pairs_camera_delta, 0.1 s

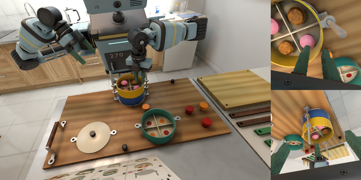R -234 -169 632, 58 66 48, 14 -66 74, 110. L 24 -48 647, 7 75 66, 91 22 -35, 24. Base. Camera 1410, -7 -75 -66

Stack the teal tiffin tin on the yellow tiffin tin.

R: position x=+0 y=+0 z=+0 | L: position x=+21 y=+35 z=-37 rotation rx=-0.7 ry=-7.1 rz=-6.2
